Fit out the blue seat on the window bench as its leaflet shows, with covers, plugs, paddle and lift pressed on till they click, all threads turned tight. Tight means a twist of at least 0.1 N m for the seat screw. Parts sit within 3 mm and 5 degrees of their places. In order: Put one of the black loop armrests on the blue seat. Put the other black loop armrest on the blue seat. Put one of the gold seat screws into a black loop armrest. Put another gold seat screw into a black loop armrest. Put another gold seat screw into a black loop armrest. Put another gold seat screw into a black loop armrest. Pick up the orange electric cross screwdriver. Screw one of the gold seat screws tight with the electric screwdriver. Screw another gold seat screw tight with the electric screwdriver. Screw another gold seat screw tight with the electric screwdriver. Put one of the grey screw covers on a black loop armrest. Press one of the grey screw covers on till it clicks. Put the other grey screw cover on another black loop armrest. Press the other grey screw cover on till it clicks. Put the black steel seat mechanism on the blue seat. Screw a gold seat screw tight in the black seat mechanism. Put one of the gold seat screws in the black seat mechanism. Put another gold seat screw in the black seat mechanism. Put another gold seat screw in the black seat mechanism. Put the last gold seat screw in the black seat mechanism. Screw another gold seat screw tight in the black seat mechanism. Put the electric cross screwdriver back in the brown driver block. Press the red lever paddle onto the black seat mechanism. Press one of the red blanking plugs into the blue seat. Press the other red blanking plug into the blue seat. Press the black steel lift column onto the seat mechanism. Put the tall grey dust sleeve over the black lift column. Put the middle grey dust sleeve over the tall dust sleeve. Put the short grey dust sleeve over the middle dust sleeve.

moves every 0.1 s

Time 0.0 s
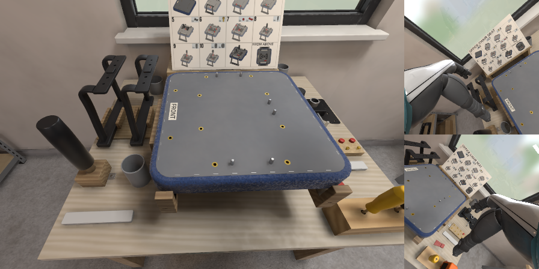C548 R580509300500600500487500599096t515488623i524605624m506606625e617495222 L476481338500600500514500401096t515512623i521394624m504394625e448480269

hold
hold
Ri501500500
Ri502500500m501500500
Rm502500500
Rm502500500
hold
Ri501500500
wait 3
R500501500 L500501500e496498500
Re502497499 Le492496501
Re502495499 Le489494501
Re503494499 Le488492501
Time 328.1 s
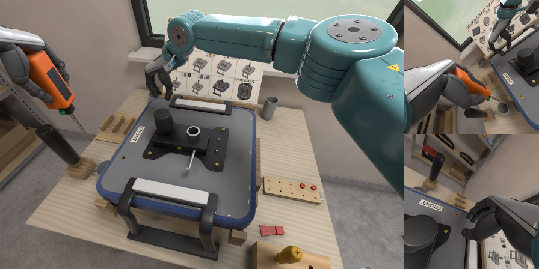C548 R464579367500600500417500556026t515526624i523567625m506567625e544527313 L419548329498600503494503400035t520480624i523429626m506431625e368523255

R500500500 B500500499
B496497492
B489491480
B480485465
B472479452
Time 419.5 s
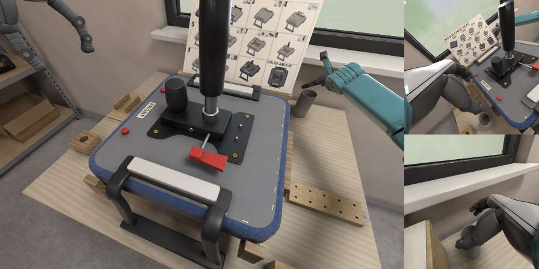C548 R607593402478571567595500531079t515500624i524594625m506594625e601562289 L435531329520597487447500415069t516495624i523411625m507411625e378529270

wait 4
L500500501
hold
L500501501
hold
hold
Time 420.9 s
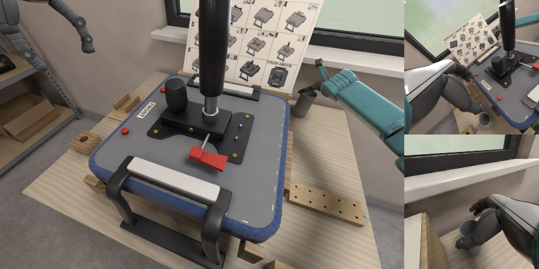C548 R606601403478571567595500531079t515500624i524594625m506594625e600564290 L435531329520597487447500415069t516495624i523411625m507411625e378529270

R500526499
R500519500
R500513500
R500508500
hold
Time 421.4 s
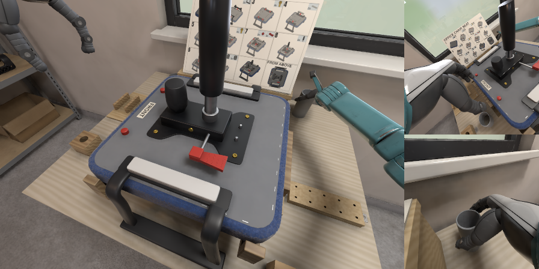C548 R606609402478571567595500531079t515500624i524594625m506594625e597567290 L435531329520597487447500415069t516495624i523411625m507411625e378529270

R500501500
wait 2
Rt500505500i500494500m500495500
hold
Rt500505500i500494500m500495500
Rt500505500i500494500m500495500
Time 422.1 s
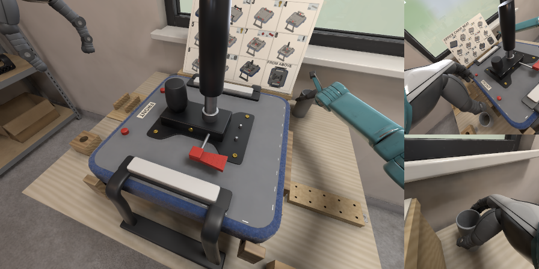C548 R606609402478571567595500531069t515504624i524588625m506589625e597567290 L435531329520597487447500415069t516495624i523411625m507411625e378529270

Rt500505500i500494500m500495500
Rt500505500i500495500m500495500
Rt500504500i500495500m500495500
Rt500504500i500495500m500495500
Rt500504500i500495500m500495500
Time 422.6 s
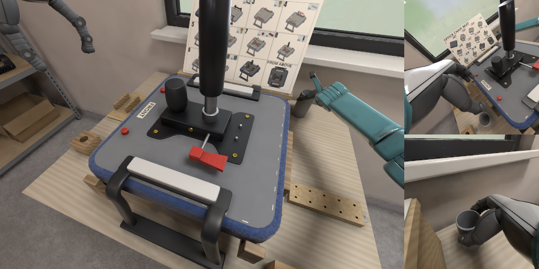C548 R606609402478571567595500531055t515510624i524579625m506581625e597567290 L435531329520597487447500415069t516495624i523411625m507411625e378529270

Rt500501500i499500500m500499500
Rt500507500i499498500m500498500
Rt501514499i499495500m500495499
Rt501517498i500492499m500493498
hold
R500498500t501516498i499490499m500491498
R500494500i499491499
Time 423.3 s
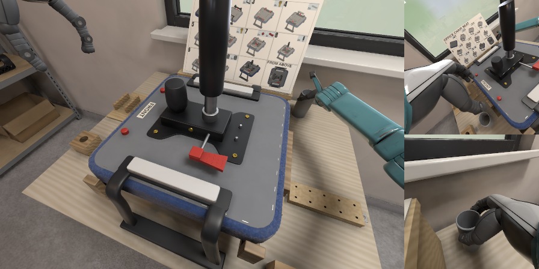C548 R606609402478571567595500531052t515512624i524579625m506580625e597567290 L435531329520597487447500415069t516495624i523411625m507411625e378529270

R500488500
R500483500
R500475499
R498465497500499500500e512485497
R495456494500496500500e517482494
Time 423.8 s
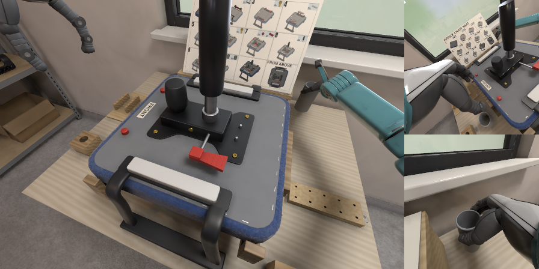C548 R606598402478571567595500532052t515512624i524579625m506580625e600564289 L435531329520597487447500415069t516495624i523411625m507411625e378529270

R492450490500493500500e520481491
R489449487500492500500 L500500500
R487447486500491501500
R486447485500490501500
R486447485500489500500
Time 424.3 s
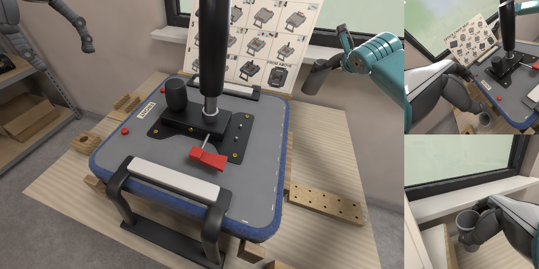C548 R600571395468571563589500545052t515512624i524579625m506580625e610554284 L435531329520597487447500415069t516495624i523411625m507411625e378529270

R485448485500489500500
R485448485500489500500e507479498
R484448485500489500500
R483448485499488500500
R483449485499488500500
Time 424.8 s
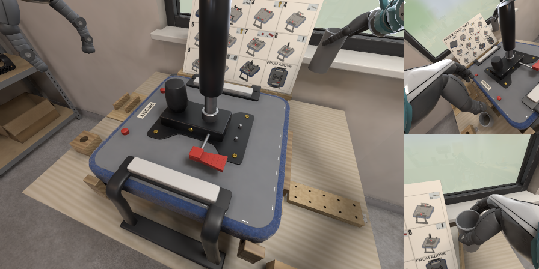C548 R591544387457571555579500562052t515512624i524579625m506580625e613545283 L435531330520597487447500415069t516495624i523411625m507411625e378529270

R481450485500487500500
R480450484500487501500
R479450484500487501500
R479451484500487500500
R477453483500487500500e489475511
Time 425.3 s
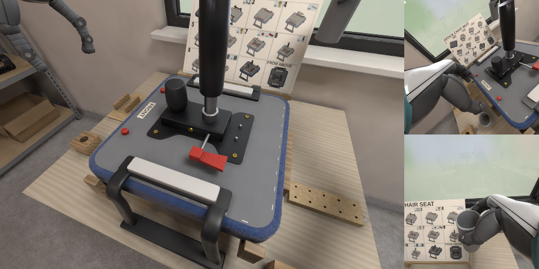C548 R580517378445571544562500578052t515512624i524579625m506580625e609535288 L435532329520597487447500415069t516495624i523411625m507411625e378529270

R475453483500486500500e488474509
R474454482500486500500
R472455482500486500500
R470457482500486500500t500517498
R468459481500485500500
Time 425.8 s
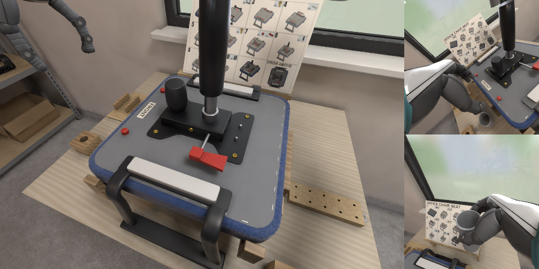C548 R565493368436571528540500591052t515512624i524579625m506580625e600520294 L435531329520597487447500415069t516495624i523411625m507411625e378529270

R466461480500484500500
R464463480501484500500
R462466479501484500500
R459470478500484501500
R457475478500484501500
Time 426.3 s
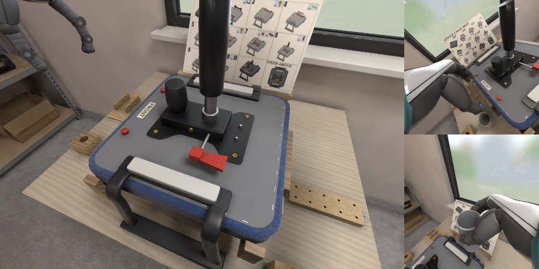C548 R545475357430571509512500599052t515512624i524579625m506580625e587506297 L435531329520597487447500415069t516495624i523411625m507411625e378529270

R454480478500483500500
R453485477500483500500
R452491476500483500500
R451497475500482500500e480496505
R451503474500481500500
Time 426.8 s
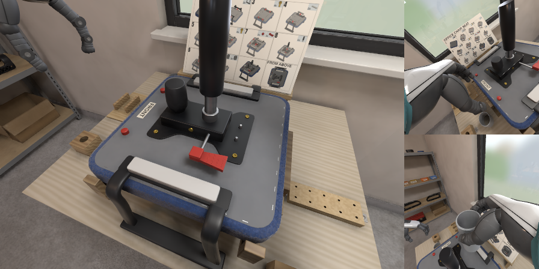C548 R520468344431571487481500598052t515512624i524579625m506580625e574500299 L435531329520597487447500415069t516495624i523411625m507411625e378529270

R453508473500481500500
R458515475500483501500
R466521478500486501500
R479522485499490500500
R491519493499495500500
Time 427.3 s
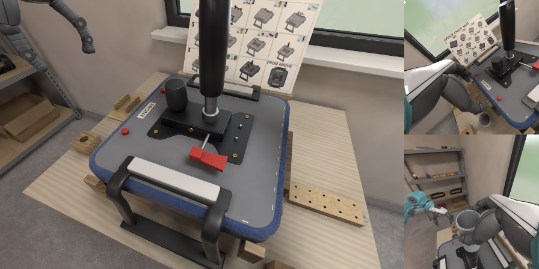C548 R501476331437571468455500589052t515512624i524579625m506580625e567508305 L435532330520597487447500415069t516495624i523411625m507411625e378529270

R498513498
R500506500
hold
hold
R500502500
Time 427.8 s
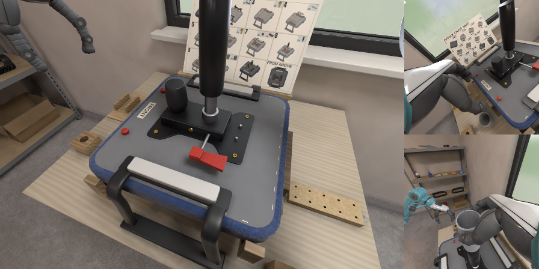C548 R500480331438571467453500588052t515512624i524579625m506580625e568511306 L435532330520597487447500415069t516495624i523411625m507411625e378529270

R501505500
R501508500t502517498
R501512500500499499500
R500519500
R500527500
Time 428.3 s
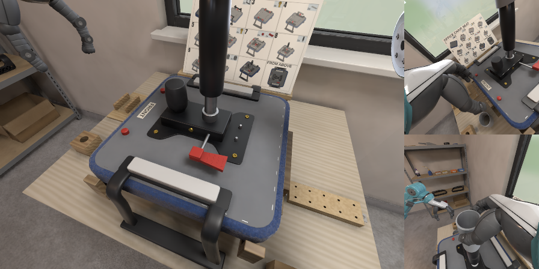C548 R500487330438571467453500588052t515512624i524579625m506580625e570516307 L435532330520597487447500415069t516495624i523411625m507411625e378529270

R500537501
R501544501
R500549500
R500549500
R500544500
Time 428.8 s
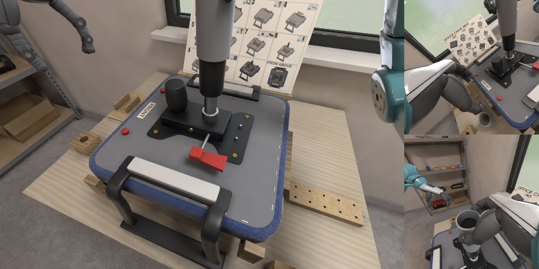C548 R500511331438571467453500588052t515512624i524579625m506580625e577536308 L435532330520597487447500415069t516495624i523411625m507411625e378529270

R501538500e515528494
R501527500
R500517500
R499507500
hold
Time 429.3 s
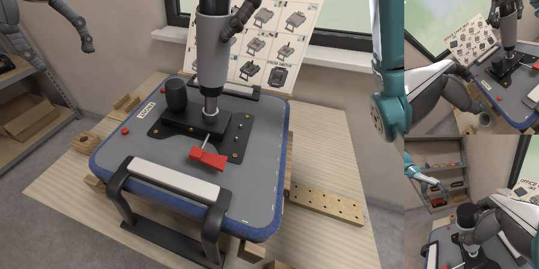C548 R500521330438571467453500588052t515512624i524579625m506580625e581545306 L435531329520597487447500415069t516495624i523411625m507411625e378529270

hold
R501507500
R500515500
R500524500
R500531500
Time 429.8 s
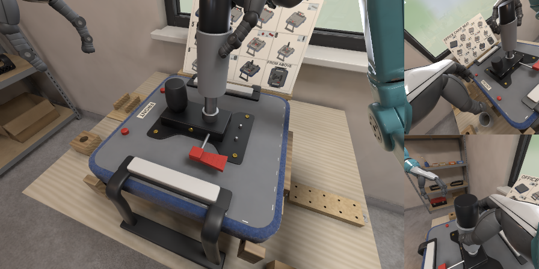C548 R500528330439571467453500588052t515512624i524579625m506580625e583549305 L435531329520597487447500415069t516495624i523411625m507411625e378529270

R501538500
R501541500
R500534500
R500524500
R500514500500501500500
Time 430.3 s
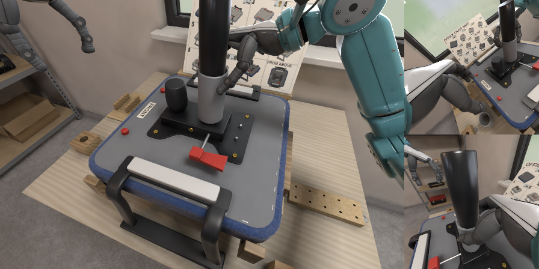C548 R500545330438571467453500588052t515512624i524579625m506580625e587561299 L435531329520597487447500415069t516495624i523411625m507411625e378529270

R500507500
R500503500
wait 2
R500500500
R500499500
hold
R499499501
R499500501
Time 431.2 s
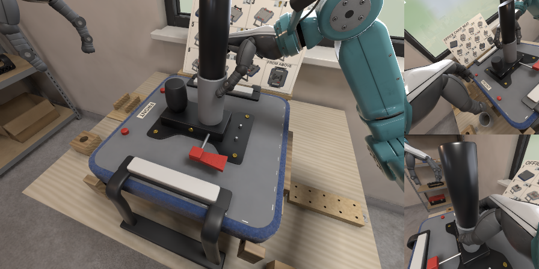C548 R500546331438571467453500588052t515512624i524579625m506580625e588562298 L435531329520597487447500415069t516495624i523411625m507411625e378529270

R499501500
R500502500
R500501500
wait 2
Rt500509500i500496500m499496500 L497512502498498497500t500505501i500495500m500495500
Rt500501500i500500501m500499500 L493525505497496494500t500510501i500490500m500490500
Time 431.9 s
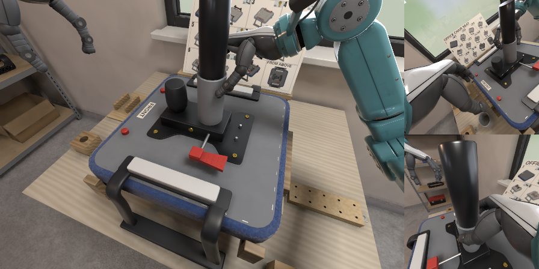C548 R500546331438571467453500588053t516512624i524579625m506580625e588563298 L435533330522597486448500415072t515497624i523410625m507410625e378530269

Rt500499500i500501500m500501500 L489537508496494492500
Rt500499500i500501500m500502500 L488544509495493491500
Rt500498500i500502500m500502500 L487549509494492490500
Rt500498500i500503500m500503500 L486549510495492489500
Rt500492500i500509500m500508500 L486549510496492489500
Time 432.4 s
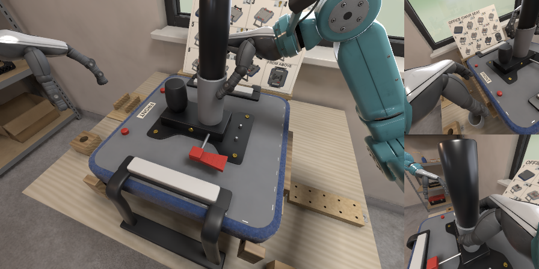C548 R500547331438571467453500588058t516509625i524582626m506583625e588563298 L429556334540590482459500409089t515505625i523401625m507401625e373544262

R501500500t500491500i500511500m500510500 L487549509496492489500e493522483
R504499502t500494500 L487549509496492488500
R508498504 L487548509497492488500
R512497507 L487549509497492489500
R516496508 L487549508497492489500
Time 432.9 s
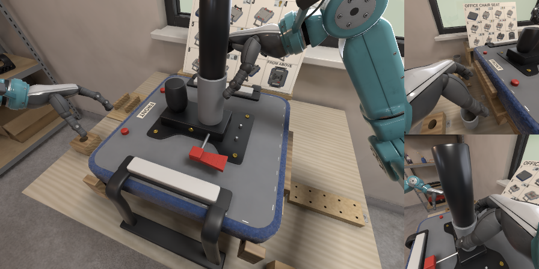C548 R503546332438571467453500588077t516501625i524592626m506593625e589562298 L423581339560578483472500404089t515505625i523401625m507401625e371556255

R520490511 L490546507498494491500
R521485512 L492542505498495493500
R519485510 L496531503499497496500
R514488508 L498521501
R508493504 L500510500
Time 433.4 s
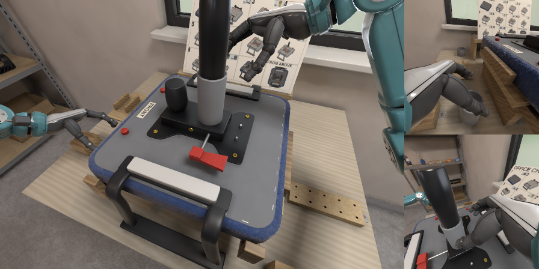C548 R512539337438571467453500588077t515501625i524592626m506593625e592558298 L420599341570570485479500402089t515505625i523401625m507401625e374566254

hold
R500500500
hold
hold
L499507499
L499515499
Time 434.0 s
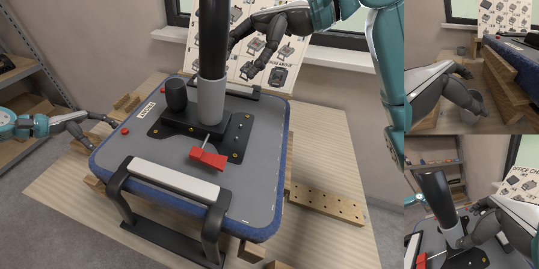C548 R513539338438571467453500589077t515501625i524592626m506593625e592557298 L420601341569571486479500402089t515505625i523401625m507401625e374566253

L499523499e503506500
L499527499
L499524500
L500519500
L500512500
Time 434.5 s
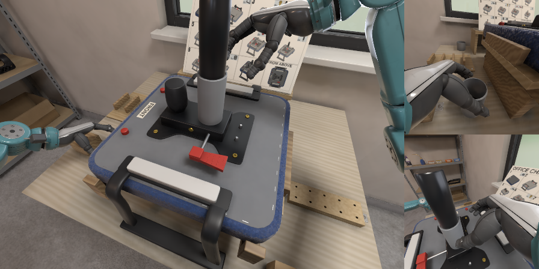C548 R513539337438571467453500588077t515501625i524592626m506593625e592557298 L419613341569570485479500402089t515505625i523401625m507401625e377571254

L500508500
hold
hold
L500500500
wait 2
R512496502 Lt500497500i500505500m500505500
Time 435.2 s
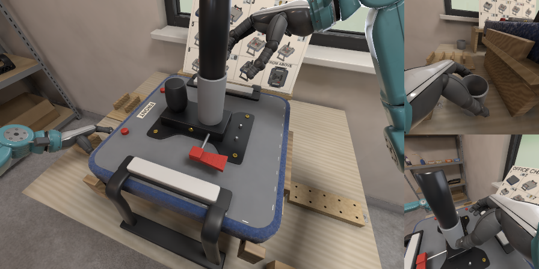C548 R513539337438571467453500588077t515501625i524592626m506593625e592557298 L419615341569571485479500402089t515505625i523401625m507401625e377571254

R523492503500501500500
R528490504500502501500 Lt500497500i500505500m500505500
R526492503500502500500 Lt500497499i500505500m500505500
R517495502 Li500505500m500505500
R506498501500501500500 Lt499497500i500505500m500505500
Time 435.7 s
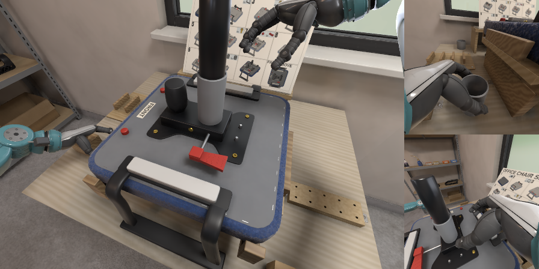C548 R525535339437571469456500590077t516501625i524592626m506593625e598555295 L419615341569571485479500402075t516500624i523410625m507409625e377571254

Lt499495500i500505500m500505500
Lt500494500i500505500m500505500
Li500505500m500505500
Lt500495500i500505500m500505500
Lt500501500i500505500m499500500
Lt500494500i500501500m500502499
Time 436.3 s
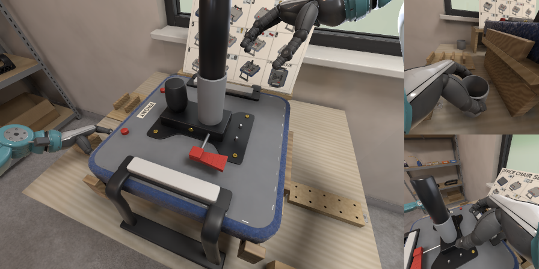C548 R525535339437571469456500590077t516501625i524592626m506593625e598555295 L419615341569571485479500402064t515496624i523418626m506416626e377571254

Lt501487500i500503500m500505499
Lt501481500i500506500m500507499
L500496500t501483499m500508499
L500491500t501483499i499509499m500509499
L500486500
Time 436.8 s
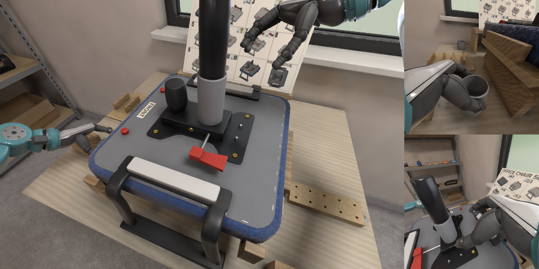C548 R525535339437571469456500590077t516501625i524592626m506593625e598555295 L420613341569571485479500402061t515492625i524417626m507416625e377571254

L500481500
L499471500
L498461501
L496453503500499500500
L494448505e492476503
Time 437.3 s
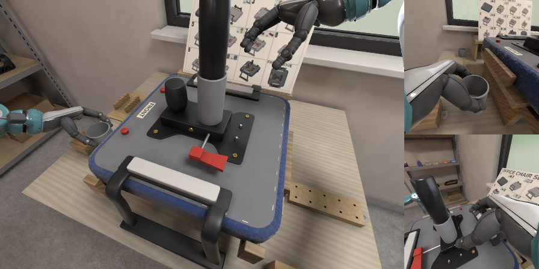C548 R525535339437571469456500590077t516501625i524592626m506593625e598555295 L418594342569571486480500402061t516492625i523417625m507416625e373564253

L494446506500498500500
L496445506
L503446505500499500500
L509446504500499500500
L516448501500498500500
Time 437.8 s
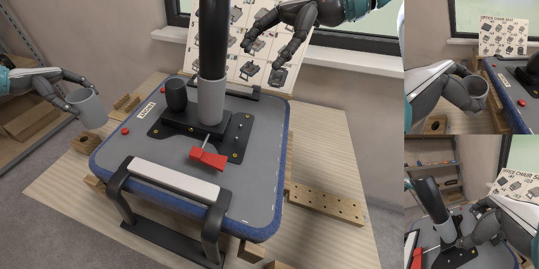C548 R525535339437571469456500590077t516501625i524592626m506593625e598555295 L419565344569571488483500401061t516492625i523417625m507416625e371553257

L520449498
L523450495500498499500e500479507
L524451493
L523450491500499500500
L523450490500499500500
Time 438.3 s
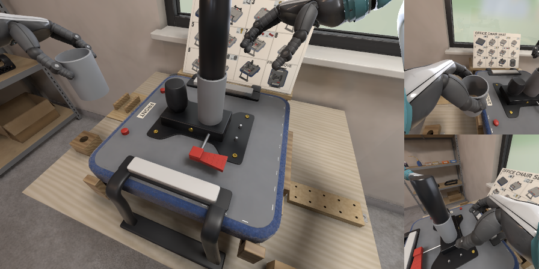C548 R525535339437571469456500590077t516501625i524592626m506593625e598555295 L431539341570571490486500401061t516492625i523417625m507416625e372543262

L521450489500498500500
L520452489
L516460491500499500500
L511471493500499499500
L505484496
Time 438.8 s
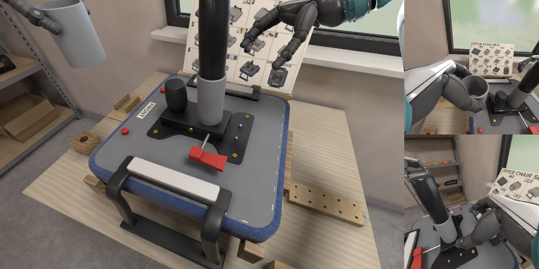C548 R525535339437571469456500590077t516501625i524592626m506593625e598555295 L439519336570571492489500401061t516492625i523417625m507416625e375532267

hold
hold
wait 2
L500500500
B500503496
B499509488
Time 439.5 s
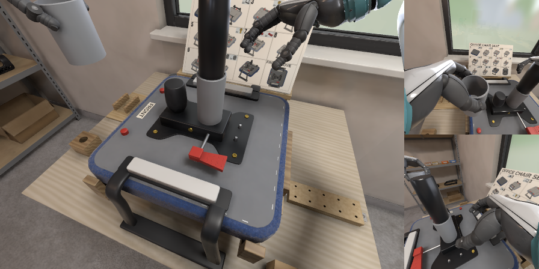C548 R525535339437571469456500590077t516501625i524592626m506593625e598555295 L440518336570570492489500401061t516492625i523417625m507416625e376532266

B499516479
B498522471
B498528463
B498534456
B499540449
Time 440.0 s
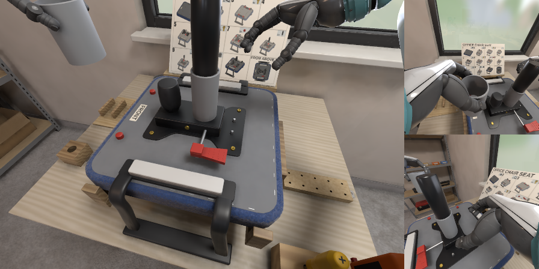C548 R525535339437571469456500590077t516501625i524592626m506593625e598555297 L440518336570571492489500401061t516492625i523417625m507416625e376532265

B499545443
B498548437
B498552432
B499555428
B499558424
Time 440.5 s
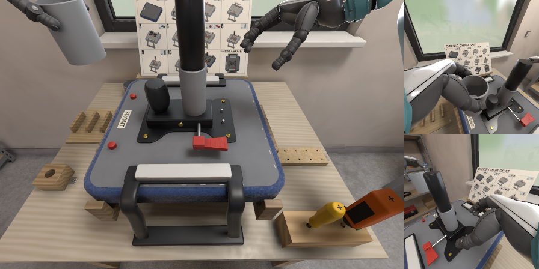C548 R525535339437571469456500590077t516501625i524592626m506593625e598555298 L440518336570570492489500401061t516492625i523417625m507416625e377532264

B499560422
B499562420
B499562419
B499562419
B499561421
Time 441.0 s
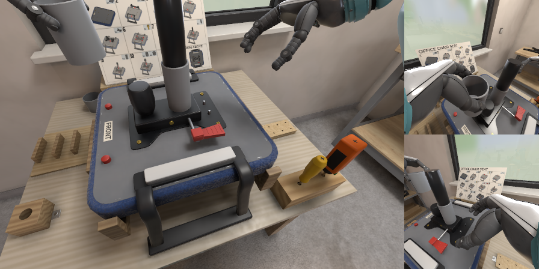C548 R525535339437571469456500590077t516501625i524592626m506593625e598555298 L440518336570570492488500401061t516492625i523417625m507416625e377532264

B499559423
B499557425
B499555428
B499551433
B498547439
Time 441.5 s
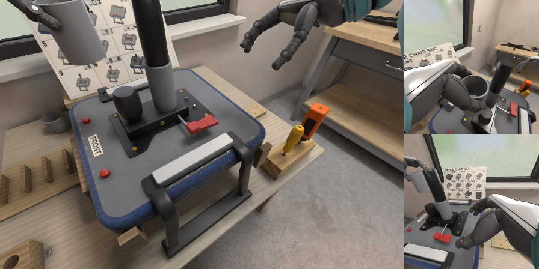C548 R525535339437571469456500590077t516501625i524592626m506593625e598555298 L440518336571570492489500401061t516492625i523417625m507416625e377532265

B498543445
B498538451
B498532457
B499526465
B499520473
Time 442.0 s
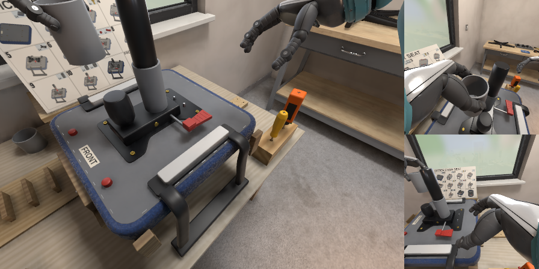C548 R525535339437571469456500590077t516501625i524592626m506593625e598555296 L440518336571570492489500401061t516492625i523417625m507416625e376532266

B499514482
B499508490
hold
hold
hold
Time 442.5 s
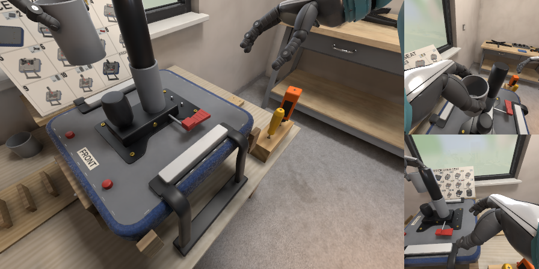C548 R525535339437571469456500590077t516501625i524592626m506593625e598555295 L440518336571570492489500401061t516492625i523417625m507416625e376532267

hold
hold
L501488500
L503475500
L505462501500499500500
L506455501
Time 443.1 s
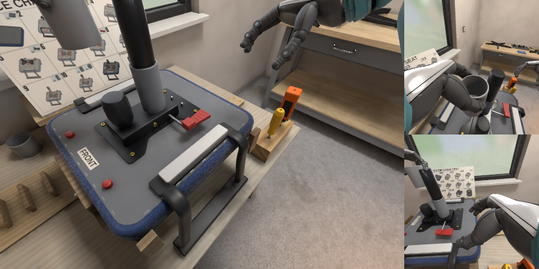C548 R525535339437571469456500590077t516501625i524592626m506593625e598555295 L441509337571570492489500401061t516492625i523417625m507416625e379526270

L507451501500499500500
L508451501
L510452502500499500500
L512453503501498500500
L518457504
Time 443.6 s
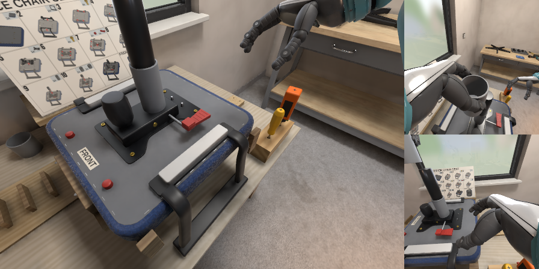C548 R525535339437571469456500590077t516501625i524592626m506593625e598555295 L445484338571570493491500400061t516492625i523417625m507416625e392508276

L524464505
L533485507500499500500e523481504
L539506509500498500500
L532521508
L522525505
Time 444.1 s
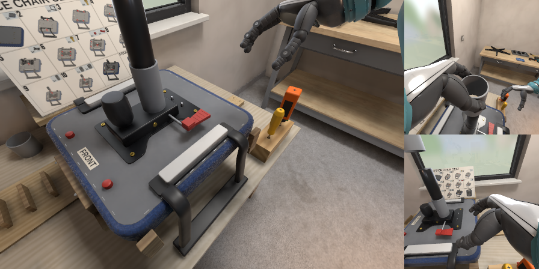C548 R525535339437571469456500590077t516501625i524592626m506593625e598555295 L462479341570571495493500400061t516492625i523417625m507416625e402501279

L511521502t500484499i500508500m499509499
L503515500
L500508500
hold
L500500500
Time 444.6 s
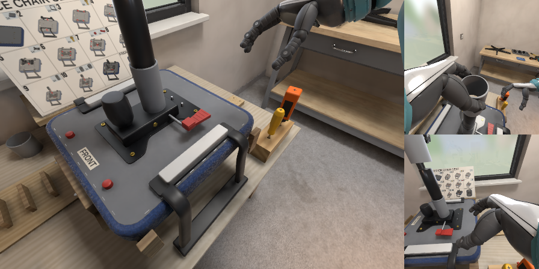C548 R525535339437571469456500590077t516501625i524592626m506593625e598555295 L464486342571570495493500400061t515492625i524417626m506416626e399507280

hold
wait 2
L500502500500500501500
L500504501
L500507502500500501500
L500509502500500502500
